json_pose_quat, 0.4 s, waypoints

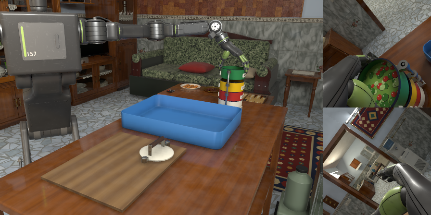R 466 -174 386, 19 97 14, 98 -20 7, 96, tips 15 -12 123, 21 106 124, 4 106 125, -13 107 122, -28 104 102. L 230 834 206, -4 3 -100, -81 -59 1, 96, tips 16 9 123, 22 -116 118, 3 -114 124, -13 -109 120, -28 -104 102. Base. Camera 1311 -52 459, -86 41 -32, 42 91 2
{"right": {"position": [0.466, -0.174, 0.386], "rotation": [0.460, -0.492, -0.436, -0.597], "gripper": 0.096, "thumb": [0.015, -0.012, 0.123], "index": [0.021, 0.106, 0.124], "middle": [0.004, 0.106, 0.125], "ring": [-0.013, 0.107, 0.122], "little": [-0.028, 0.104, 0.102]}, "left": {"position": [0.230, 0.834, 0.206], "rotation": [0.003, -0.892, 0.452, 0.022], "gripper": 0.096, "thumb": [0.016, 0.009, 0.123], "index": [0.022, -0.116, 0.118], "middle": [0.003, -0.114, 0.124], "ring": [-0.013, -0.109, 0.120], "little": [-0.028, -0.104, 0.102]}, "base": [0.000, 0.000, 0.000]}

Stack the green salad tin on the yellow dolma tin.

{"left": {"position": [0.230, 0.834, 0.202], "gripper": 0.095, "thumb": [0.013, -0.022, 0.124], "index": [0.021, -0.097, 0.124], "middle": [0.005, -0.095, 0.126], "ring": [-0.012, -0.103, 0.122]}, "base": [-0.001, 0.000, 0.000]}
